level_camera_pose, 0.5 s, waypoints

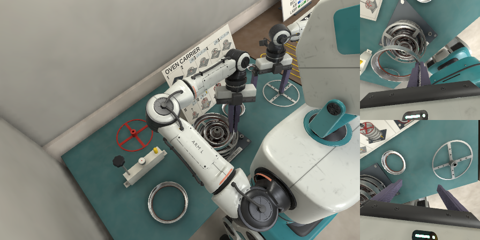R 322 769 636, 3 98 -20, 98 1 18, 121. L 139 715 427, 1 92 -40, 100 0 2, 5. Base. Camera 895, -7 83 55, 100 8 0
R580692409503598480598501518121 L535679357501592460600500502005 B500500500

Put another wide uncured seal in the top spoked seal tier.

R604699427505598481596500527121 L541690363498592461600500495000
